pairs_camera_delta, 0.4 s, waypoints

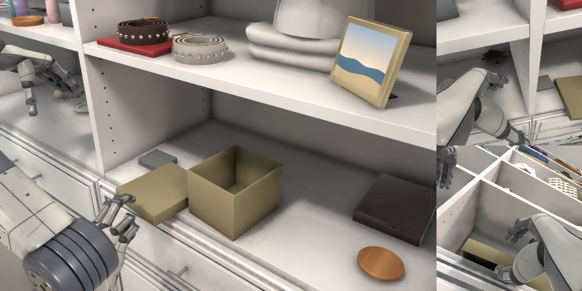R -173 131 722, 40 -46 79, -1 -87 -50, 47, tips 15 16 124, 24 77 125, 6 78 125, -10 41 66, -21 39 59. L -343 -96 800, 42 88 24, -49 44 -75, 96, tips 15 12 123, 21 -106 124, 4 -106 125, -13 -107 122, -28 -104 102. Camera 481, 0 -88 -48

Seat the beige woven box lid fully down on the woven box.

R: position x=+10 y=-10 z=+16 rotation rx=+3.5 ry=+1.1 rz=-1.7 grip=+1 thumb thumb_x=-1 thumb_y=+0 thumb_z=+0 index index_x=+0 index_y=+0 index_z=+0 middle middle_x=+0 middle_y=-1 middle_z=+0 ring ring_x=+0 ring_y=+0 ring_z=+0 little little_x=+0 little_y=+0 little_z=+1 | L: position x=+0 y=+0 z=+0
